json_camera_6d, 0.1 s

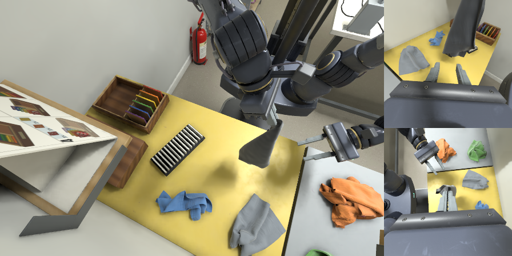R 198 -22 445, 53 56 64, -44 83 -36, 2. L 368 75 588, -85 32 42, -16 -91 37, 41. Base. Camera 801, -4 -42 -91
{"right": {"position": [0.198, -0.022, 0.445], "rotation": [0.730, 0.090, -0.677, -0.435, 0.825, -0.360], "gripper": 0.002}, "left": {"position": [0.368, 0.075, 0.588], "rotation": [-0.508, -0.246, -0.825, -0.163, -0.914, 0.373], "gripper": 0.041}, "base": [0.000, 0.000, 0.000]}

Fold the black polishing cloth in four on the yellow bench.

{"right": {"position": [0.199, -0.018, 0.438], "rotation": [0.712, 0.073, -0.699, -0.436, 0.825, -0.359], "gripper": 0.000}, "left": {"position": [0.365, 0.079, 0.593], "rotation": [-0.417, -0.310, -0.855, -0.088, -0.922, 0.377], "gripper": 0.041}, "base": [0.000, 0.000, 0.000]}
